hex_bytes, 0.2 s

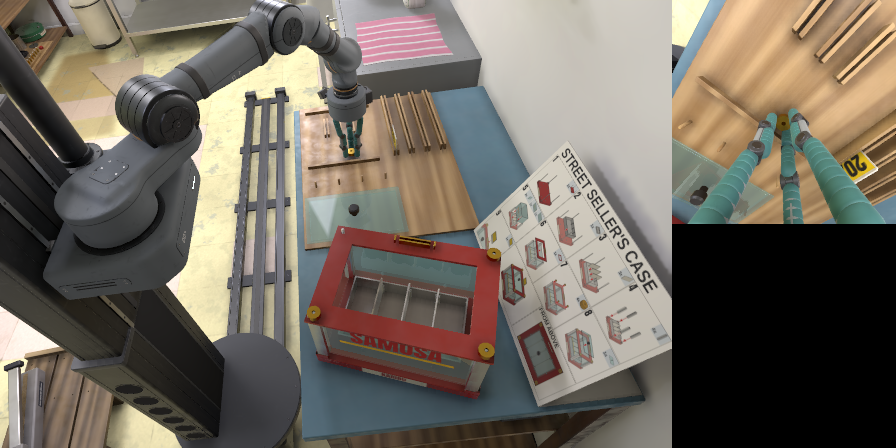R -42 846 959, 0 100 0, 1 0 100, 22. Base. Camera 875, -8 77 63, 99 10 0

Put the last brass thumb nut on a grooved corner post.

80878370A8008017ACFFF800800800
